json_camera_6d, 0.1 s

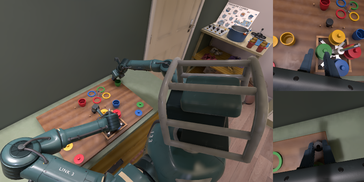R -166 -102 1211, -45 34 83, 69 -45 56, 20. L -186 167 821, -42 20 89, 81 -35 46, 27. Base. Camera 849, 9 -70 -71
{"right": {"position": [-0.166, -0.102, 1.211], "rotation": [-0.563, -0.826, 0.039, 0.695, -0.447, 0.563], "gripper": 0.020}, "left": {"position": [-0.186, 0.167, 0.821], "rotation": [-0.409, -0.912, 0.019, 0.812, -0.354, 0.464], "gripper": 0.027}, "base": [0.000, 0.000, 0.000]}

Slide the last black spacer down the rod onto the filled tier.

{"right": {"position": [-0.166, -0.117, 1.187], "rotation": [-0.570, -0.821, 0.032, 0.685, -0.454, 0.569], "gripper": 0.015}, "left": {"position": [-0.234, 0.183, 0.806], "rotation": [-0.420, -0.907, 0.042, 0.812, -0.354, 0.464], "gripper": 0.027}, "base": [0.000, 0.000, 0.000]}
